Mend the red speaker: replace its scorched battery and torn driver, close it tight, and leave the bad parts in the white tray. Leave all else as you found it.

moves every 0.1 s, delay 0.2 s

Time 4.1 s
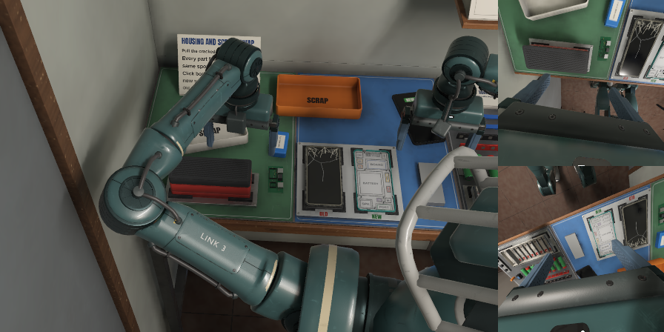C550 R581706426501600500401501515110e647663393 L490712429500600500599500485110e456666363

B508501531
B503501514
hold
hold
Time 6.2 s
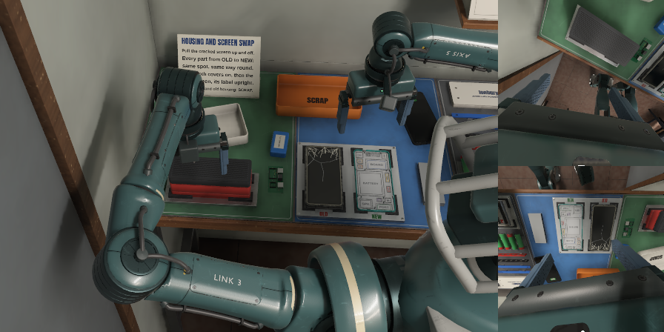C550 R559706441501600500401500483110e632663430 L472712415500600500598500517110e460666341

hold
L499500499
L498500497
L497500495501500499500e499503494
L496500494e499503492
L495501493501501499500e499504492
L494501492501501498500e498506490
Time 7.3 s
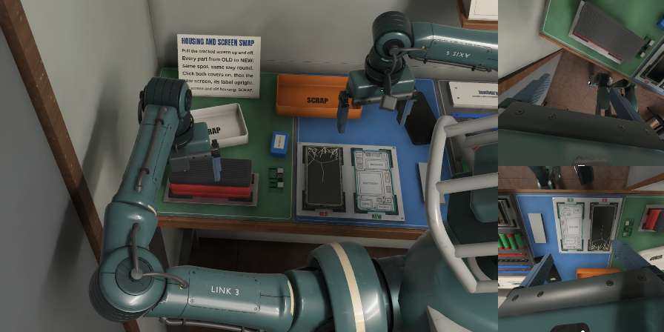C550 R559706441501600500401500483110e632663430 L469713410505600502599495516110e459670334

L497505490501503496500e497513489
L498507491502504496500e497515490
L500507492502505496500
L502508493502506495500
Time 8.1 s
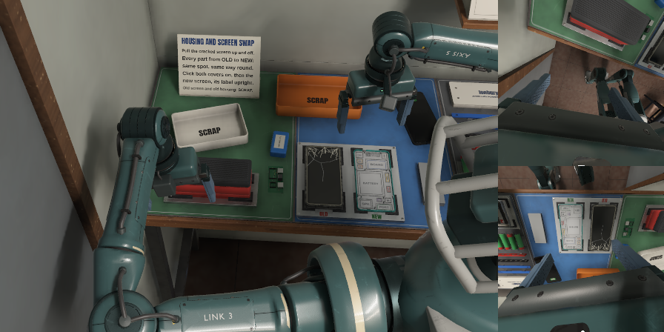C550 R559706441500600500401500483110e632663430 L468718402518598506598482501110e456685326

L513508502502512496500e496518506
L515507504503513496500e495520509
L515505506503514497500e496517511
L516503507503515498500e496512514
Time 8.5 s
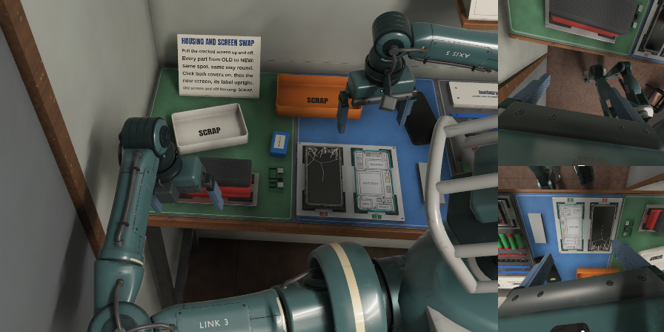C550 R559706441501600500401500483110e632663430 L473722403525597507596476484110e454693329

L518502508503515499500e497511515
L518500508504516500500e497509517
Re500499499 L518499508503516501500e498506518
L517497508503516502500e498503520
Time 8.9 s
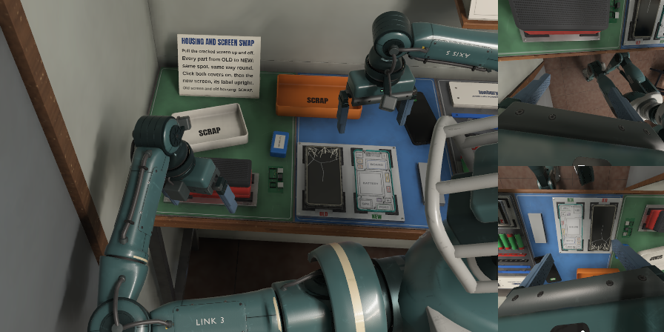C550 R559706441501600500401501483110e632663430 L481723406529596505589475461110e453698335

Re500499499 L518495509503518503500e499499521
L517494508503516504500e499497519
Re499500500 L514493505502514505500e500494517
L512494504502514505500e501493516
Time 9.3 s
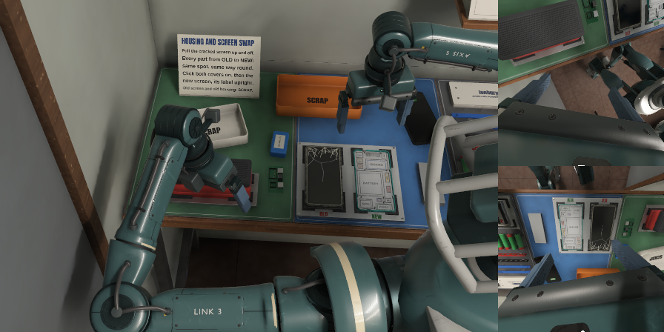C550 R559706441501600500401501483110e632662430 L488722409527596502577480440110e453698343

L511493505502514506500e501492514
L510493504501512506500e501489512
L508493502501511506500e502487511
L506493501501510506500e502488509
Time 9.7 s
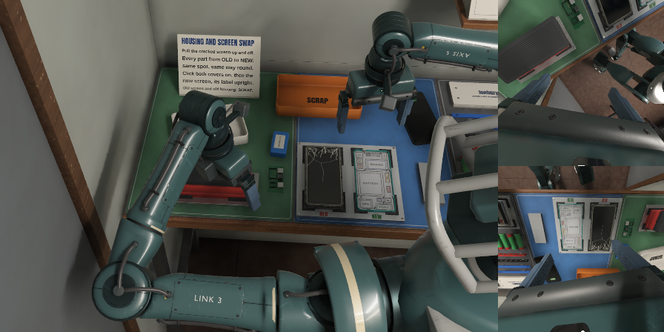C550 R559706441501600500401501483110e632663430 L493719411519598500564488424110e453694350

L505493502501509506500e502488508
L504493502501508506500e502489507
L503494501501507506500e502490506
L502495500500506505500e502491505
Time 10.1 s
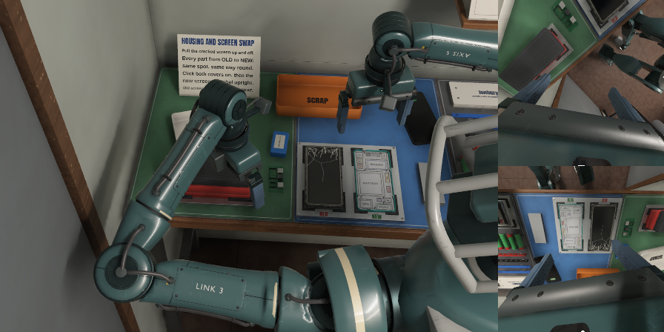C550 R559706441501600500401501483110e632663430 L496716412510600500553495415110e454689354

L502495500500505504500e502490503
L501496500500504503500
L501497499500503503500
L500498499500502502500
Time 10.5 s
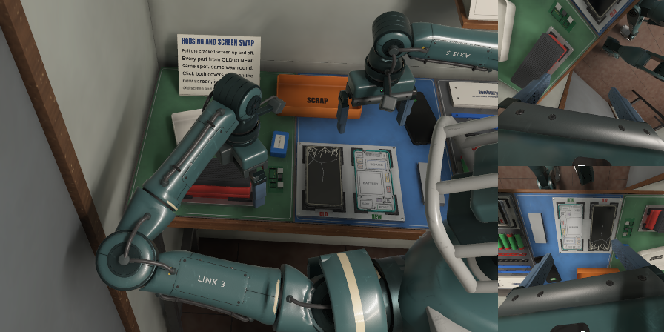C550 R559706441501600500401501483110e632662430 L497713412503600500546499411110e455685355

L500498500
hold
hold
hold
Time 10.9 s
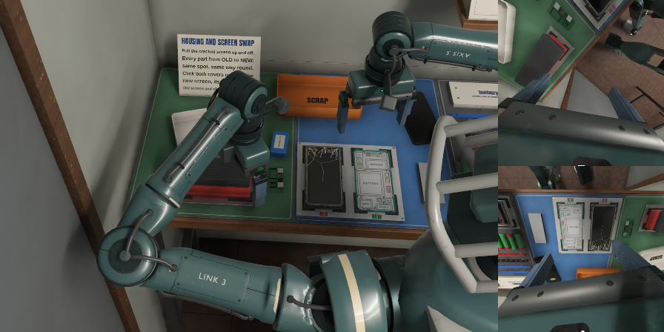C550 R559706441501600500401501483110e632662430 L497713412500600500543500410110e455685356

R498502499498503500468 L498504506500504501468
R495504498496507500500 L496508514501509501500
R490508496493513500500 L492513525500515500500
R486510494489518500500 L488518534500521500500e504499517
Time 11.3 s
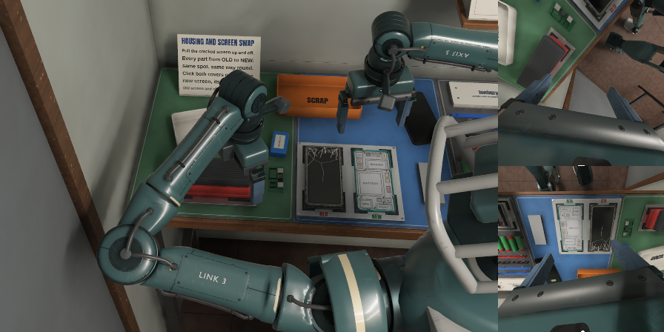C550 R558707440500600497401500488099e631663430 L496714415500600500538501407096e455685357

R484512494487521500500 L487521538500524500500e505498519
R484512494487522501500 L487520537500524501500
R483512494488522502500 L490515529501518501500
R482512494488522504500 L494510518501511500500
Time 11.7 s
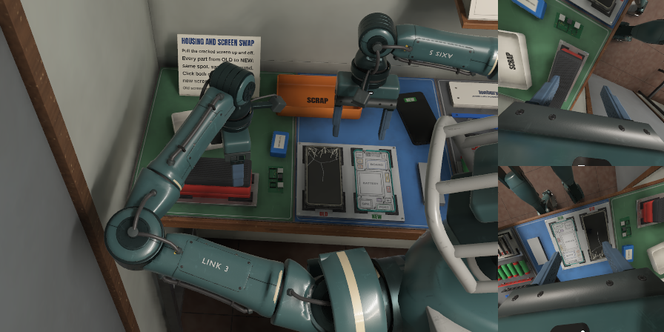C550 R551712438496598480402500518078e626668431 L491723430500600500505500400078e457685365

R481512493488523505500 L498504508501505500500
R481511494488523506500
R481511495488522507500 L500500500
R481511496489522507500 L500500500500500500500
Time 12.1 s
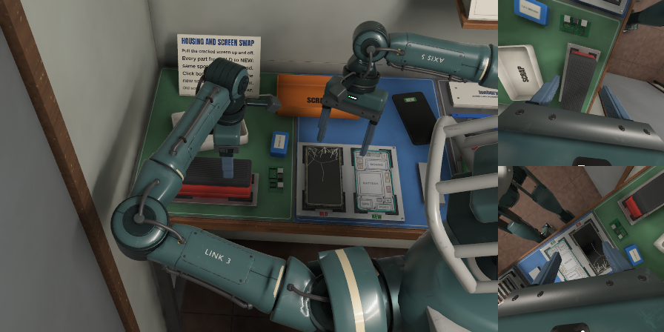C550 R543717435480592467414500551078e626675434 L489725435500600501495500400078e458686368

R480511496490523508500 L500500500
R480511496491522509500
R480511497492522511500
R480511498493522511500
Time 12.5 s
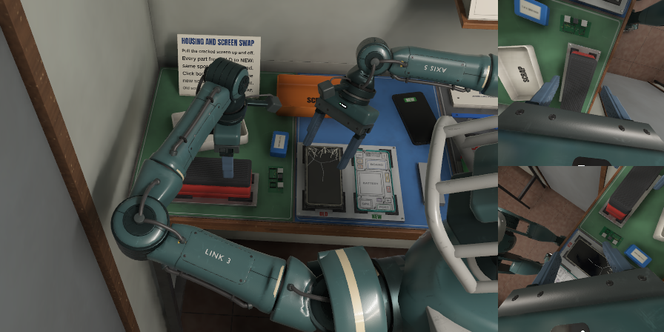C550 R534722433457583464436500576078e631681437 L489725435500600501495501400078e458686368

R481510499493523511500
R481510500494523512500e512499501
R480511500495523513500e507493499
R481509500497522512500e501486497
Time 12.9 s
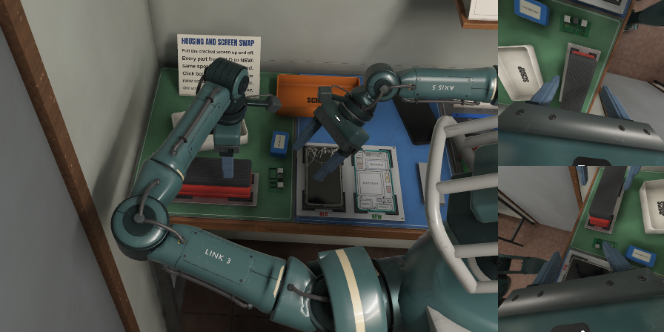C550 R526727433434570475465500594078e637683438 L489725435500600500495500400078e458686368

R483508500498519511500e492474492
R485507499498517510500
R488507498498514509500
R491505498499510507500
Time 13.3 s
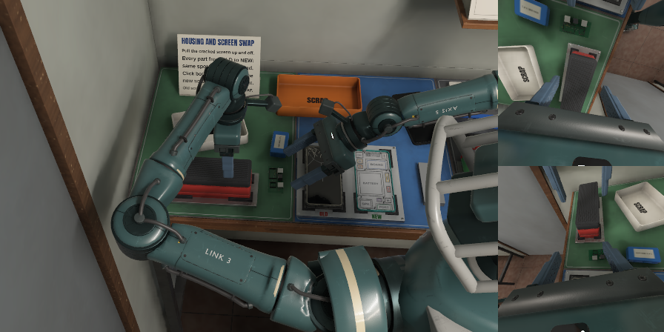C550 R518731433418558495494500600078e633672434 L489725435500600500495500400078e458686368

R496502503500508504500e464461464
R499500505e482482481
hold
hold
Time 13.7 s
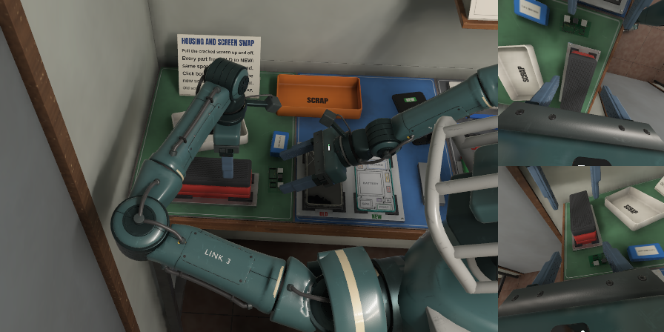C550 R516732433415552504505500600078e619655421 L489725435500600501495501400078e458686368

hold
hold
R494503501 L502501501
R488507503500501501500 L505502501
R480512505e483515503 L506502501
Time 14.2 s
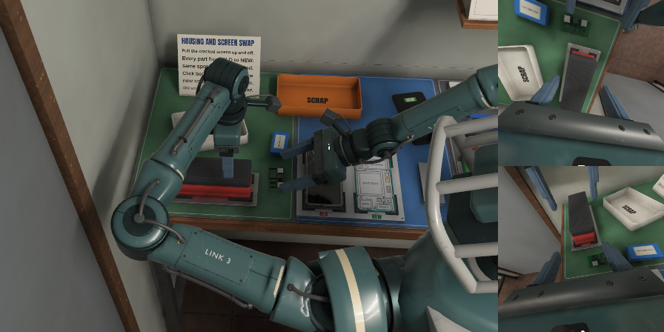C550 R515733434415552504505500600078e619655421 L490725435500600501495501400078e458686368

R474516505500501500500e480522505 L506502501500501500500
R472518504e478525504 L506502501
R472517502e478524502 L506502501
R477513501e484521502 L506502501
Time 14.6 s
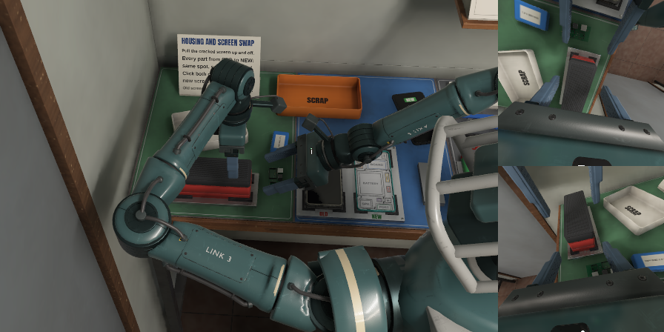C550 R505739436414551505506500600078e610664423 L492726435499600500494500400078e459685370

R482510501e488517501 L506503501
R488507501e491512500 L504508501
R492504501e494507499 L501514500
R496503500e497503499 L500518500
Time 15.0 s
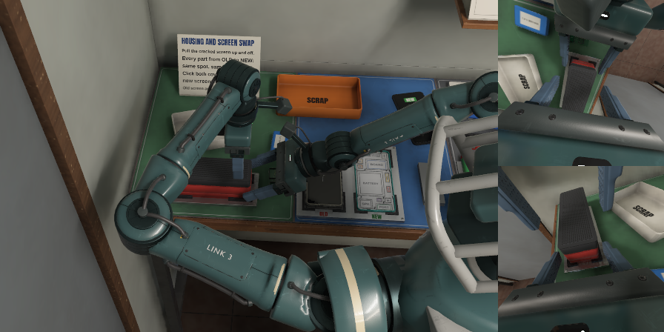C550 R497744436414551505507500600078e604672424 L495728436499600500494500400078e459686371

Re499501500 L500518500
L500517500
L500517500
L500512500
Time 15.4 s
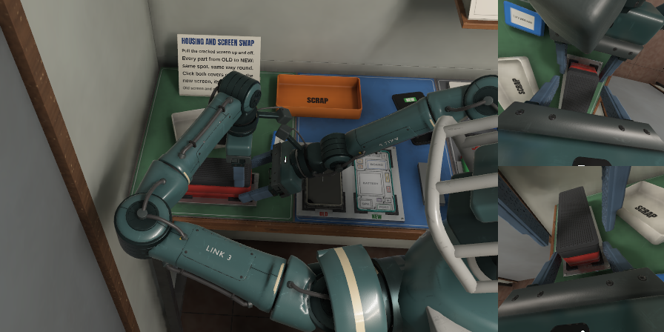C550 R495745436414551506507500600078e604673424 L495736436499600500494500400078e458688370

L500507500
L500503500
hold
hold
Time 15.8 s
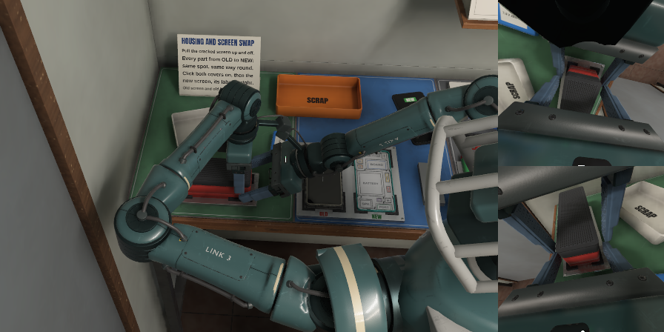C550 R496745436414551506507500600078e604673424 L495740436499600500494500400078e458690370

R500500500500500500460 L500500500500500499460
R500500500500500500460 L500500500500500499460
R500500500500500500460 L500500500500500500460
R500500500500500500460 L500500500500500500460
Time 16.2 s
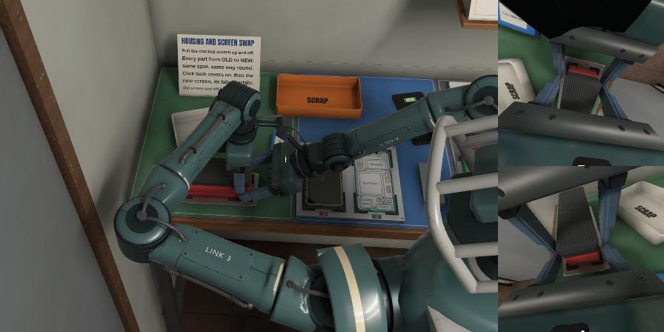C550 R496745436414551506507500600067e604673424 L495740436500600500494500400064e458690370

R500500500500500500460 L500500500500500500490
R500500500500500500490 L500500500500500500490
R500500500500500500490 L500500500500500500490
R500500500500500500490
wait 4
R500501500 L500499500
R500502500 L500498500
R500503500 L500496500
R500504500 L500494500
R500505500 L500492500
L500490500
hold
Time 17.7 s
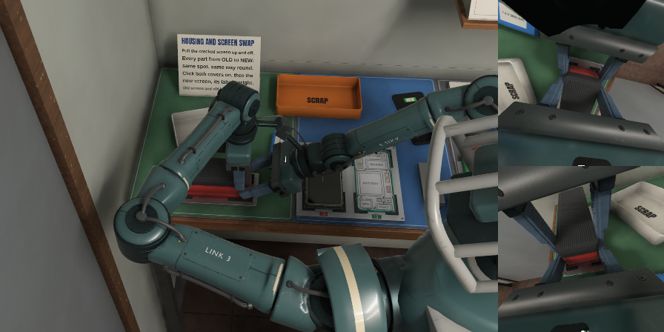C550 R495745436414551506507500600059e604673424 L495740436500600500494500400059e458690370

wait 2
R500509500 L500490501
R500511500e498507501 L500488501
R500513500e498509502 L500486501
R501514500e499509503 L500485500
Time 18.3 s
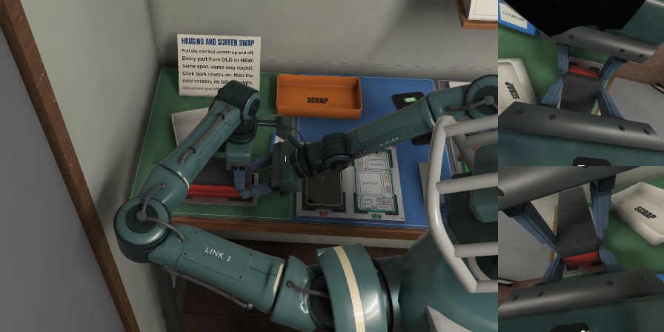C550 R495744436414551506507500600060e604673424 L495739436499600500494500400059e458690370

Re497508502
hold
L499502501
hold
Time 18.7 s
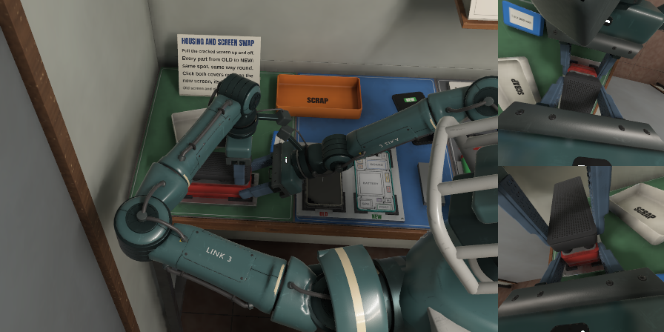C550 R495745436414550506507500600059e604674424 L495735435500600501494501400059e458688370

L500501501
hold
L499502502
L499502502
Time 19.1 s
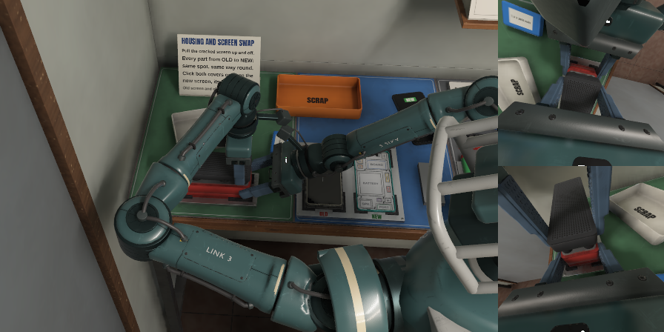C550 R495745436414550506507500600059e604674424 L495735435500600501494501400059e458688370

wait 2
R500506499
R500501499500500498519
R500500499
hold
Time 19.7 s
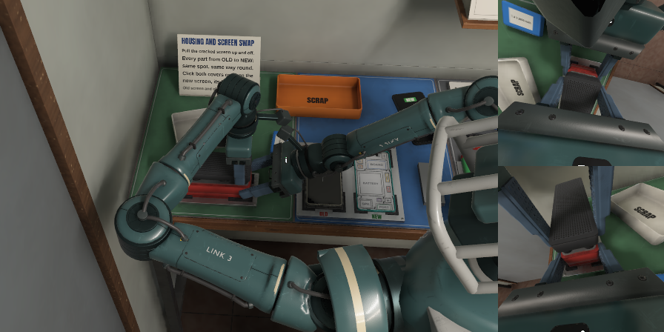C550 R495745436414550506507500600060e604674424 L495735436500600500494500400059e458689370

hold
R501499500
R506497500
R512493500
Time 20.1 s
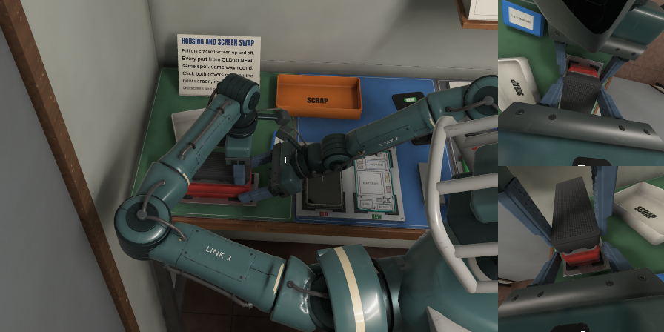C550 R495745436414551506507500600078e604673424 L495735436500600500494500400059e458688370

R523487499
R533483498 L501500500
R541481498 L505497502500500501500
R545482498 L512494506
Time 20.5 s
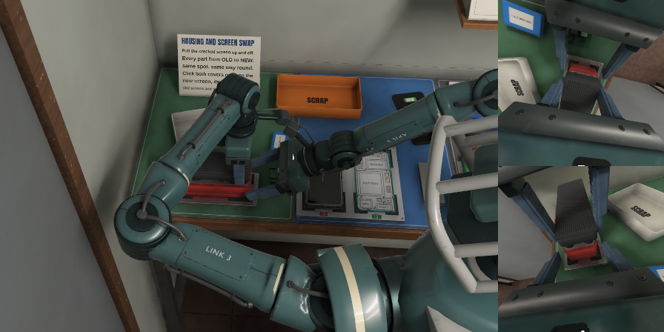C550 R503741436414551506507500600078e610664423 L495735436500600500494500400059e458688371

R548483497 L525495513
R548484497 L536497519e516490530
R547485497 L542499522500499500500e521490535
R547485497 L545500523e524492536
